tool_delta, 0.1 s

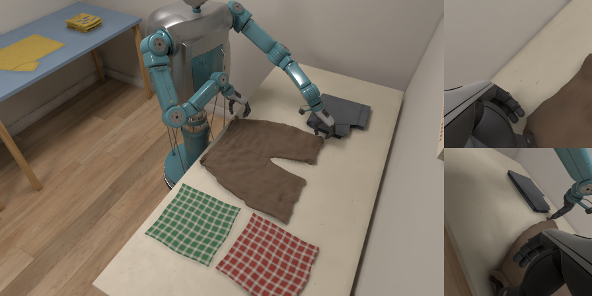R 87 1015 1269, -5 100 1, 99 5 -11, 46, tips 15 16 124, 21 77 126, 4 78 125. L 485 1037 1132, 0 100 0, -87 0 50, 31, tips 15 -24 124, 21 -70 125, 4 -70 125. Base. Camera 1852, 0 71 71, 100 0 0

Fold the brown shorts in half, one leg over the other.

R502497511502500499501t500499500i500500500m500500500 L500500506500500500500t500500500i500500500m500499500 B500500500
